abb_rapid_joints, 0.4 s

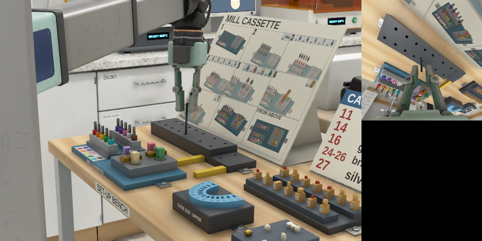R joints 53 94 199 199 -1 -99 -1, 553 -667 94, -7 7 -100, -78 -62 1, 17. Torso joints 625. Camera -529 -24 390, 84 -49 -25, -50 -86 -1
MoveAbsJ [52.8,93.7,199.4,199.1,-0.6,-99.1,-1.3], vmax, fine, tool0;
g_MoveTo 17.0;
Set_torso [625.5];

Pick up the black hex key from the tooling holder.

MoveAbsJ [52.8,92.7,198.5,198.1,-0.6,-98.1,-1.0], vmax, fine, tool0;
